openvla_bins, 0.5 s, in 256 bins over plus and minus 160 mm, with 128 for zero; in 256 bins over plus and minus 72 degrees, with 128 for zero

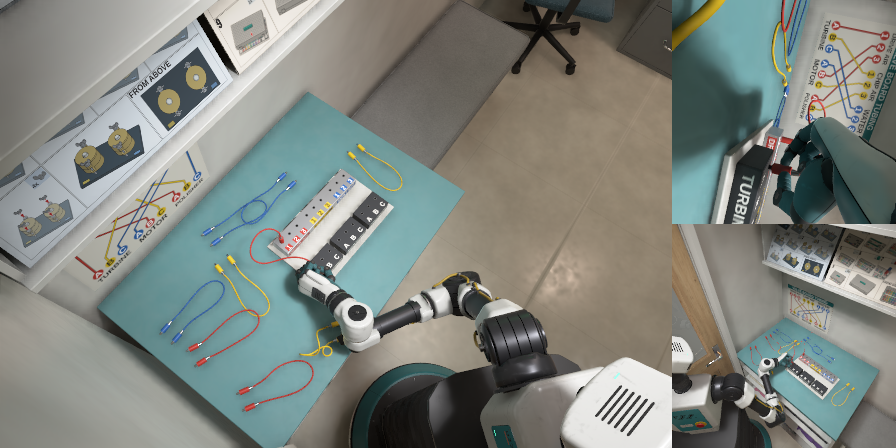R -57 108 1279, 0 -62 79, -99 -9 -7, 1, tips 15 35 106, 18 56 111, 7 45 63, -10 43 56, -22 42 51. Base. Camera 1272, 5 -41 -91

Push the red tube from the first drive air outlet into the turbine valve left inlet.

127 127 130 128 128 128 0 128 128 128 129 127 127 128 128 128 128 128 128 128 128 128 128 128 128
